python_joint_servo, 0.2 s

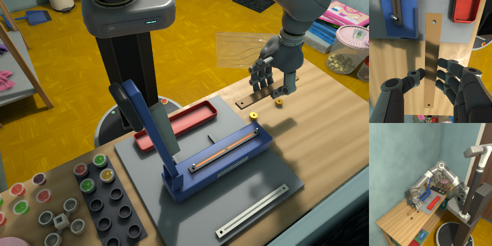R joints -6 54 57 102 -72 67 -129, 432 405 134, -1 -1 -100, -96 -28 1, 25, tips 0 -24 175, 30 24 178, 0 24 177, -30 24 178. Torso joints 795. Base. Camera 893 -7 686, -58 17 -80, 28 96 0
arm.servo_j([-0.112, 0.949, 0.993, 1.773, -1.261, 1.168, -2.247])
arm.gripper.move(0.025)
arm.move_thumb(0.000, -0.024, 0.175)
arm.move_index(0.030, 0.024, 0.178)
arm.move_middle(0.000, 0.024, 0.177)
arm.move_ring(-0.030, 0.024, 0.178)
torso.move(0.795)
base.move(0.000, 0.000, 0.000)

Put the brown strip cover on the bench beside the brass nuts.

arm.servo_j([-0.188, 1.016, 0.959, 1.728, -1.300, 1.141, -2.187])
arm.gripper.move(0.011)
arm.move_thumb(0.000, -0.013, 0.171)
arm.move_index(0.030, 0.017, 0.176)
arm.move_middle(0.000, 0.018, 0.176)
arm.move_ring(-0.030, 0.018, 0.176)
